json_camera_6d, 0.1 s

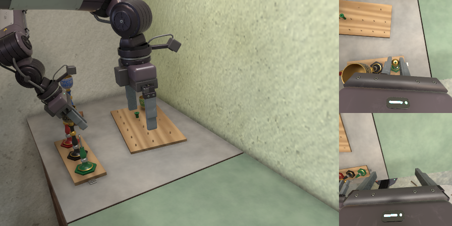R -63 2 716, 6 91 41, 43 35 -83, 110. L -266 32 973, 55 68 49, 32 37 -87, 21. Base. Camera 1406, -6 -91 -42
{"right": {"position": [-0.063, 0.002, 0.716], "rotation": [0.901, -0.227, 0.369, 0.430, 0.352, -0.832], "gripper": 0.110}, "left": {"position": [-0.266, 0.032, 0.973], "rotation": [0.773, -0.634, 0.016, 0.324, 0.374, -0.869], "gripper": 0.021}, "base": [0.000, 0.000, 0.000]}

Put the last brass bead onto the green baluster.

{"right": {"position": [-0.063, 0.002, 0.716], "rotation": [0.901, -0.228, 0.369, 0.429, 0.351, -0.832], "gripper": 0.110}, "left": {"position": [-0.277, 0.043, 0.964], "rotation": [0.777, -0.630, 0.021, 0.325, 0.373, -0.869], "gripper": 0.015}, "base": [0.000, 0.000, 0.000]}
